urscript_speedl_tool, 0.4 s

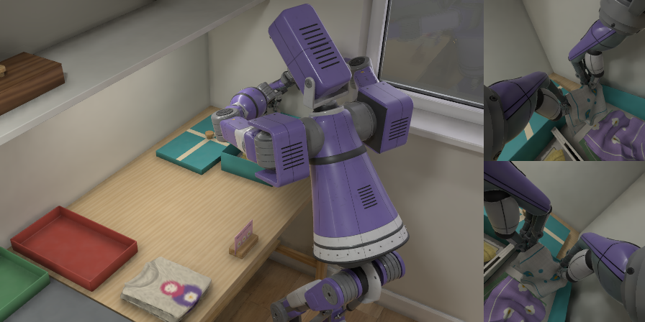R 125 1153 2129, 2 100 -1, -85 2 53, 0, tips 16 39 124, 22 51 126, 4 47 126, -13 47 122. L 79 1151 2051, 20 95 23, 52 9 -85, 0, tips 14 -44 123, 22 -53 126, 4 -43 122, -13 -47 122. Base. Camera 1281, 0 55 83, 100 0 0

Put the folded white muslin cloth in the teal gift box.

speedl(in_tool([0.000, 0.011, 0.021, -0.27, 0.01, 0.00]), a=5) # right
rq_move(255) # right
set_thumb([0.000, 0.000, 0.000]) # right
set_index([0.000, 0.000, 0.000]) # right
set_middle([0.000, 0.000, 0.000]) # right
set_ring([0.000, 0.000, 0.000]) # right
speedl(in_tool([-0.010, -0.007, 0.019, 0.20, -0.11, 0.07]), a=5) # left
rq_move(255) # left
set_thumb([0.000, 0.000, 0.000]) # left
set_index([0.000, 0.000, 0.000]) # left
set_middle([0.000, 0.000, 0.000]) # left
set_ring([0.000, 0.000, 0.000]) # left
set_base([0.000, 0.000, 0.000])
